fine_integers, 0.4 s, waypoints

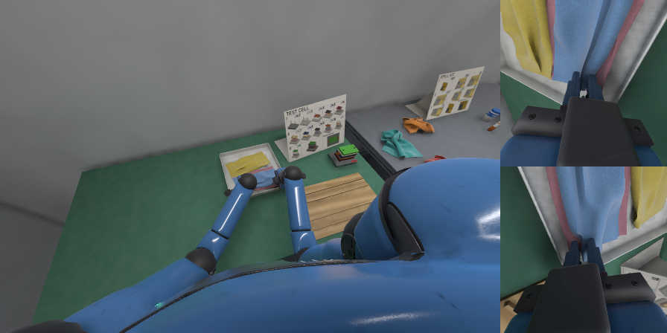R 497 -298 836, 42 0 -91, 91 0 42, 16. L 516 -112 835, 42 0 -91, -91 0 -42, 16. Base. Head -17 54. Camera 100 -22 1613, 55 -17 -81, -30 -95 0
49662,-29757,83557,19819,19751,4407,1635,51600,-11164,83538,-19790,19785,-4409,1578,0,0,0,-3015,9506

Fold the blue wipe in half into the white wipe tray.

49495,-29812,83834,19729,19819,4442,1636,51291,-11169,83965,-19799,19828,-4401,1577,-11,-3,0,-3028,9505
